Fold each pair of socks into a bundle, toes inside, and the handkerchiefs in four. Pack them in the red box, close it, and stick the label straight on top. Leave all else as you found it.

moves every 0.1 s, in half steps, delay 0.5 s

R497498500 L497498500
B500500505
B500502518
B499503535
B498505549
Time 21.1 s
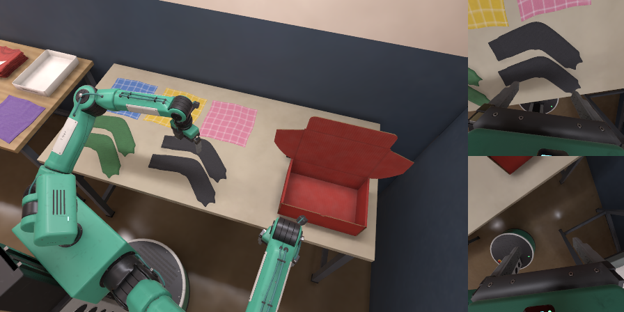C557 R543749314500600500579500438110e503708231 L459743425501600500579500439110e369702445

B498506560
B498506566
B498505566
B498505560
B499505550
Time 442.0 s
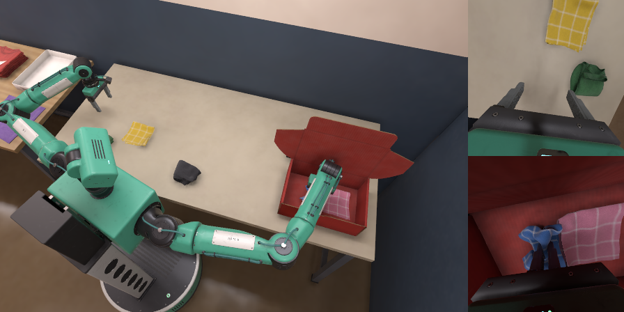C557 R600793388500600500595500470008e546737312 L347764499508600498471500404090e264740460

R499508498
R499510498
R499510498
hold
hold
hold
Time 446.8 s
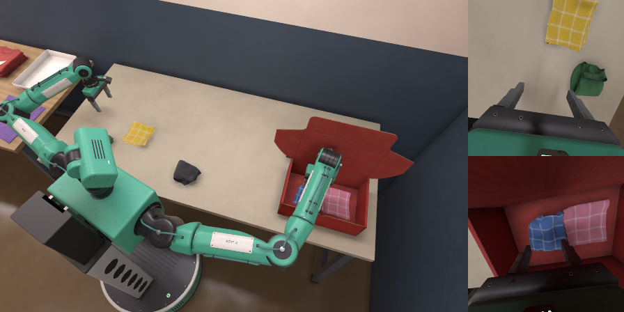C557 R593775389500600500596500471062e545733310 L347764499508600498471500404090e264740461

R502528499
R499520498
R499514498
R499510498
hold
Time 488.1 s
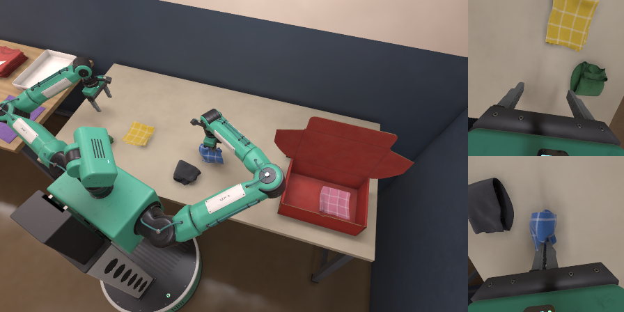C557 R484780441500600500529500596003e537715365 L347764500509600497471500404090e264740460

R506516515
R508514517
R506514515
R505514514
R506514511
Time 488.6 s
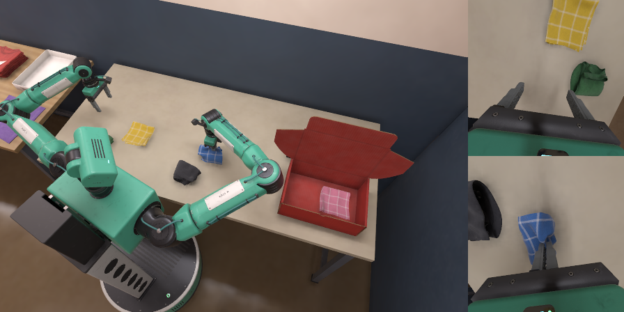C557 R484786447500600500529500596003e536718371 L347764500509600497471500404090e264740460

R504516509
R503516508
R502514506
R501508502
hold
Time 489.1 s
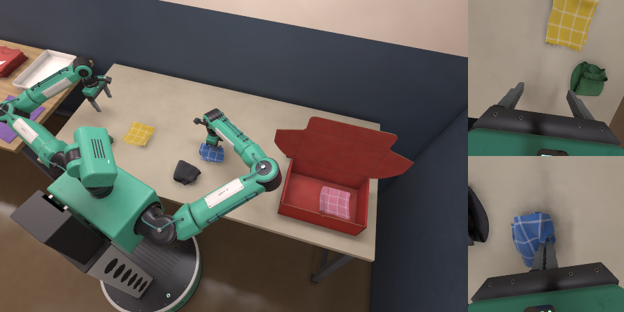C557 R486791452500600500529500596003e535720374 L347764499509600497471500404090e264740460

hold
R500506497500502500500
R500512497
R500514497e498502504
R500514497
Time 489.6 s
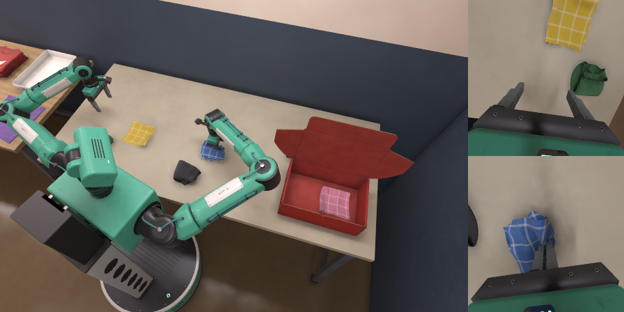C557 R487794454500600500529500596003e535723376 L347764499509600497471500404090e264740460

hold
R502512496
hold
hold
R502510499501500502510
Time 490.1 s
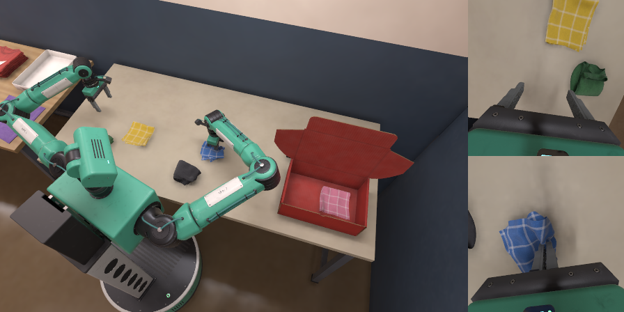C557 R487796454501600500530500595003e534723376 L347764499509600497471500404090e264740460

R504510502501500502511
R504510505
R504508505500500500507
R504508505
R504506505500500500507
R504506505
R504506505500500500507
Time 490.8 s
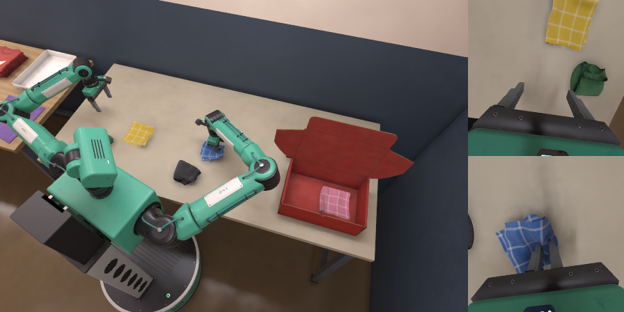C557 R487796455500600500530500596014e534723377 L347764499509600497471500404090e264740461

R504506505
R504506505500500500507
R502506506
R502506506503500500507
R504504505
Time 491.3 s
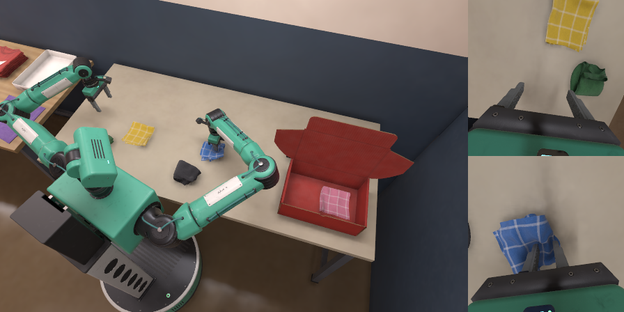C557 R488796457500600500530500596035e534723378 L347764499509600497471500404090e264740461

R504504505
hold
hold
hold
R502494499
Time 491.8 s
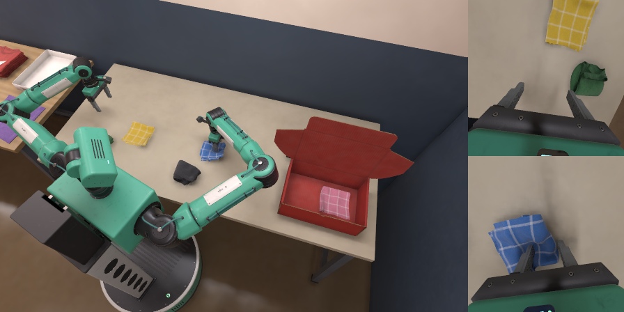C557 R488796459500600500530500596049e533724379 L347764499509600497471500404090e264740460

R502484499
R500468497
R501456494e496476495
R502444489e497470490
R503436480e500470483
R503422468e504466469
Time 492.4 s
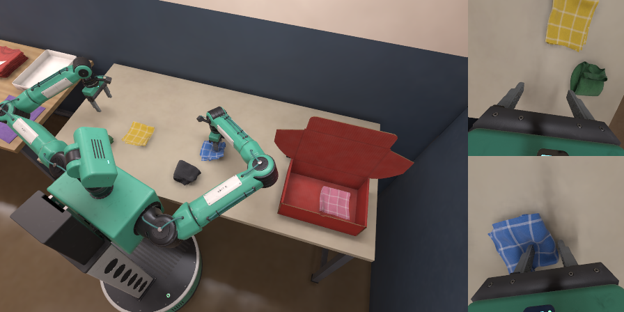C557 R488796460500600500529500596049e533724380 L347764499509600497471500404090e264740460

R503414460e503464468
R503444470
R500482487
hold
hold
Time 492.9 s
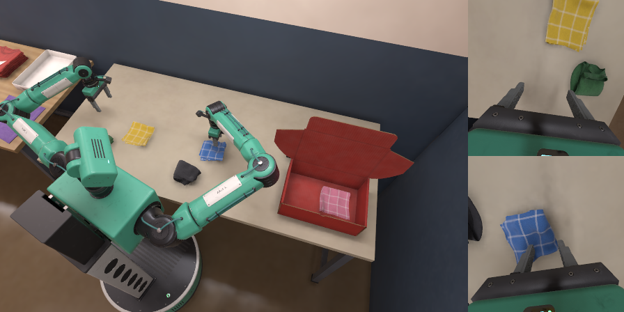C557 R489784458500600501530499595049e533717376 L347764499509600497471500404090e264740460

R506498485506492498500 L535498484500500500497
R514498472513484498497 L569498468500500500494
R519500468517480500500 L584496462e540458540
R517502470517480500500 L584498462500500500496e546456541
R513502470517482500500 L581498464e551458542
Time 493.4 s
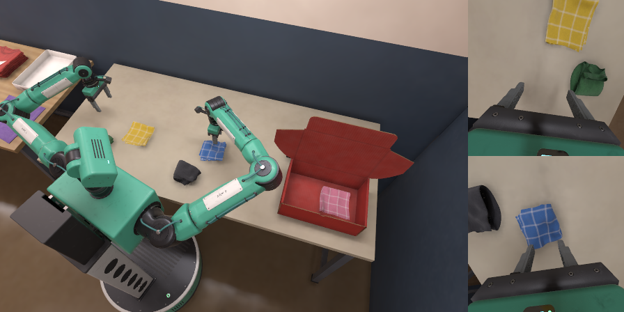C557 R489772453500600501530499595049e534712371 L347764500509600497471500404090e264740460

R511502472519482498497 L581500464499500498497e554462542
R512502473519482498500 L581498464e554460539
R512504473517482500500 L581498464500500497497e563460538
R512504473516480498500 L581498464e568462537
R512504473516480498497 L580498463499500498496e575462536
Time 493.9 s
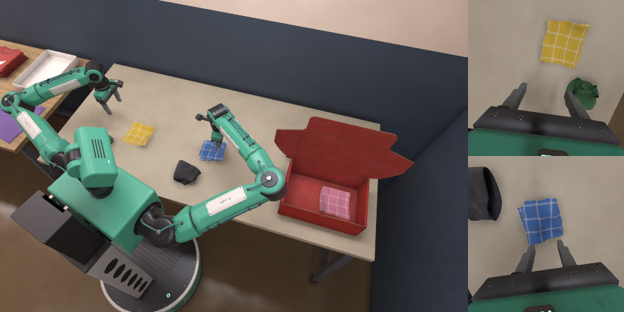C557 R492773447500599512517488598046e539715360 L363764493508600498471500404080e272732468

R510504473517482500500 L580498463e578464534
R508504474517482500500 L581498464500500497496e580466530
R508506477516484501500 L580500463e580470527
R505506476515486504500 L580502463499500498497e584472525
R505508476515488504500 L580504463e587476522
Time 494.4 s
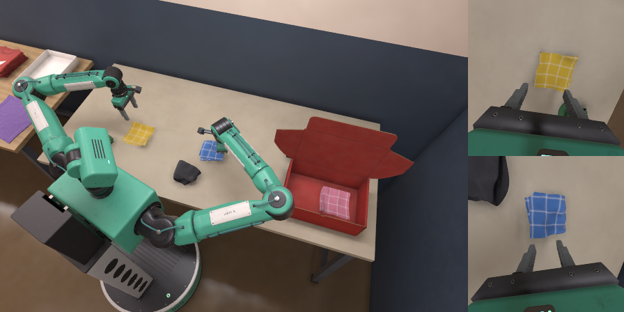C557 R495774440498596528499472596043e544720345 L385764484509600497471500404074e288722479

R505510476514488505496 L581506462500500497496e589478518
R503512478515486506500 L580510463e588482514
R503514478516486505500 L580514463500500497496e588486511
R503516478515488504500 L578514461e593490507
R504518479514488505500 L577516462499500498497e591492504
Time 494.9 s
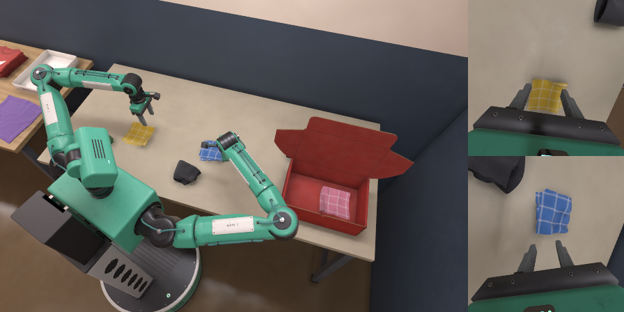C557 R497776434492591541484458589040e546727330 L407765474510599497471500404063e310712487

R502520479514486505500 L577518462e591496502
R502520479514486505497 L578520461500500497496e590500497
R500520480515488504500 L578520461e591504494
R501522482516488505500 L578522461500500497496e590506490
R501524482515488506500 L578522461499500496500e588508487
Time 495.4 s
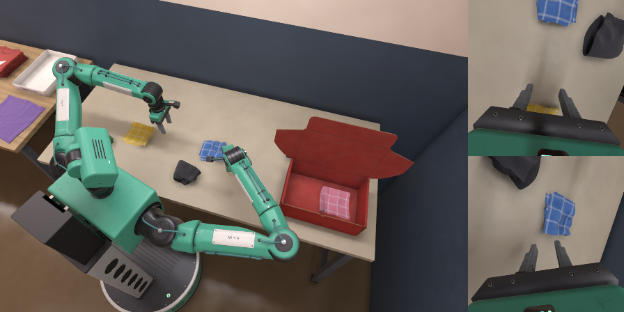C557 R499780428483584552476445580036e546735314 L430768464511599497471500404055e334707490

R500522483514488505500 L572522463e581510484
R497512490508492501500 L543512478e550508490
L512504493e518504497
hold
L494498499
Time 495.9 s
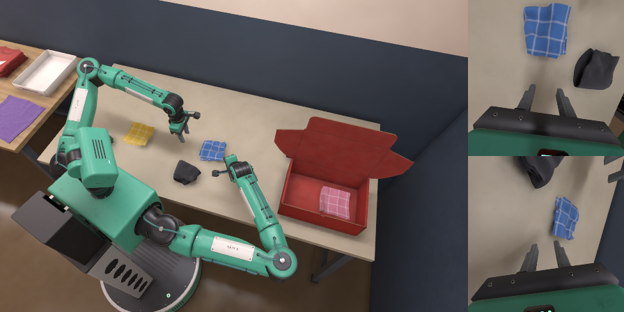C557 R500786423472575560469434568033e544741301 L452773454512599496471500404044e359706489

hold
L499498498
hold
L496498501
hold
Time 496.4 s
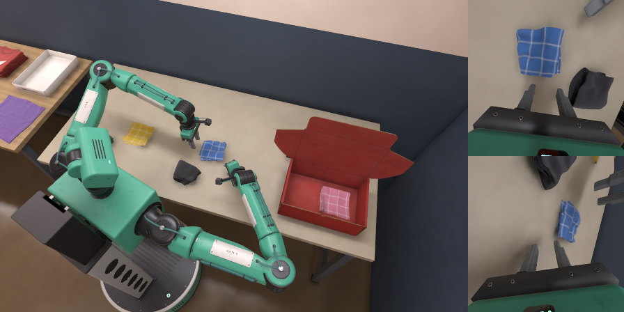C557 R500789420467571563467429562033e542744296 L462777449513599496471500404044e370707486

hold
hold
R490502517
R482506536
R480508543
